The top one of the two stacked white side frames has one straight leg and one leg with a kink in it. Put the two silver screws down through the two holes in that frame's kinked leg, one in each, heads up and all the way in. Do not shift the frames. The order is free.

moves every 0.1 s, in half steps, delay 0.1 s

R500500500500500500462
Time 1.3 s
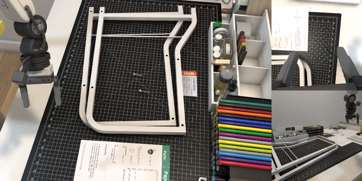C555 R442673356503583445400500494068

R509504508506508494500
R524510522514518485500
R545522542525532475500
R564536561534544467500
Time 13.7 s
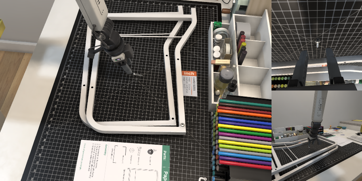C555 R495720424539592498504501600030

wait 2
R500500500500500500500
hold
R504504500
R515518498
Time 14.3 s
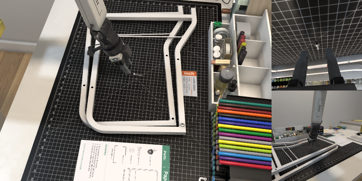C555 R495721425540591495512500599030

R524530496
R521534497
R514528500500502500500
R507518500
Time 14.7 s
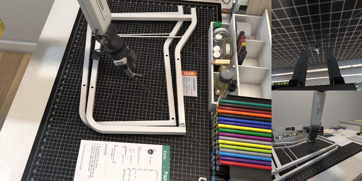C555 R498726424540591495512500599030

R503510499
hold
hold
R502500501
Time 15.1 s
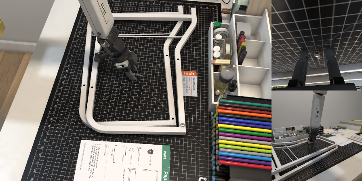C555 R499729424540591495513500599030

hold
hold
R500500500500500500479
hold
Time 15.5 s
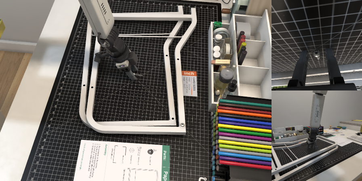C555 R500729424540591495513500599029

hold
hold
R500494500502502501500
R503478502506510501496
R511462502513526501500
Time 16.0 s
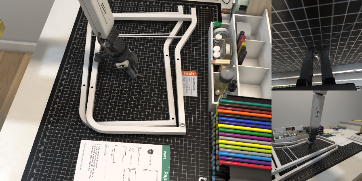C555 R500729424540592495513499599012

R520452505527548505500
R530450509541566509500
R542450512550574510500
R550454514552576511500
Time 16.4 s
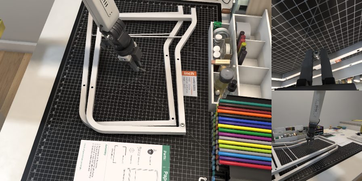C555 R504720425536593501544482588012

R559462515554574515500
R564468518557572514500
R566474519562570515500
R567478520564566514500
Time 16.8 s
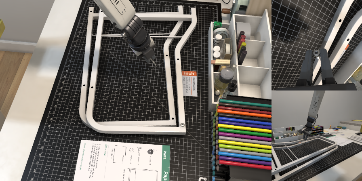C555 R515711429533592520584462540012

R567486518567562513500
R564492518570560513500
R559500518573556512500
R552506515573552512500
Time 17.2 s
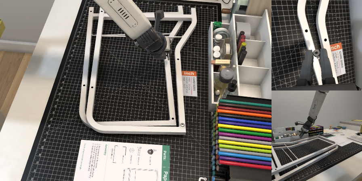C555 R529708433539580546592467478012

R539510510565544509500
R527512505551536508500
R514510504535524505500
R506506501520512503500
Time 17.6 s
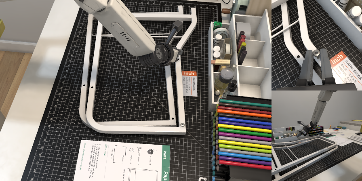C555 R538710435553557563579493439012

hold
R500502500502502501500
hold
hold
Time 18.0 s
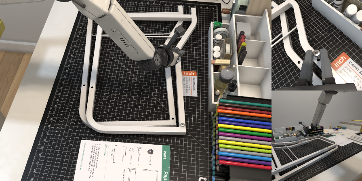C555 R539710435556551565576500435012

hold
R500506500
R497510501501500498500
R497512501502500497500
R497512501
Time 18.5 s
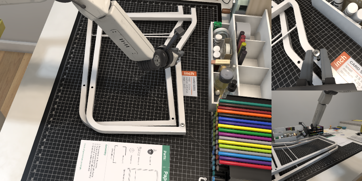C555 R539711435556551565575500434012

R500512500
R500512500
R500512500
R500512500
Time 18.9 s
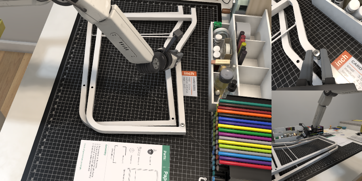C555 R539714435557550565576500434012

R500512500
R500512500
R500510500
R500510500
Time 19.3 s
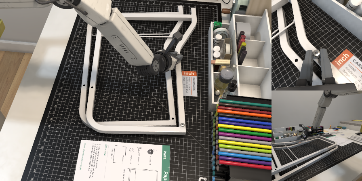C555 R539717435557550565575500434012

R500510500
R500508500
hold
hold
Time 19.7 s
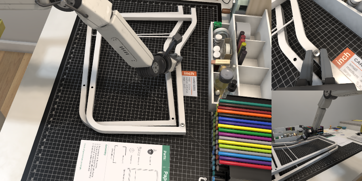C555 R539719435557550565575500434012

R500500500500500500524
hold
hold
hold
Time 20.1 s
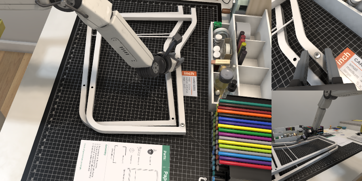C555 R539719435557550565575500434036

hold
R498488496
R494468491
R484444481
R473424467
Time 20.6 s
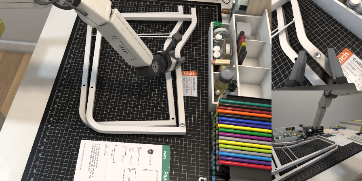C555 R538716435557550565575500434036

R468422461
R468436464
R477462476
R490484489
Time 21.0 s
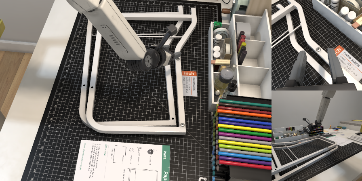C555 R532701427557550565575499434036

hold
hold
R500500500
hold
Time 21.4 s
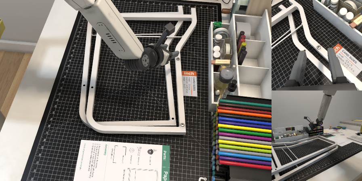C555 R530699426557550565575500434036

hold
hold
hold
hold
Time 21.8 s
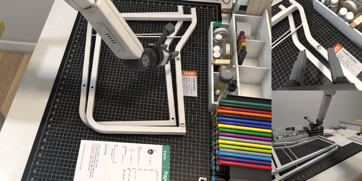C555 R530699426557550565575500434036

hold
hold
hold
hold
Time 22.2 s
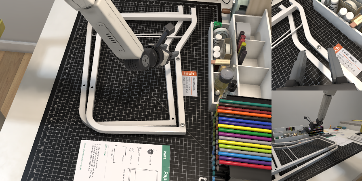C555 R530699426557550565575500434036

done
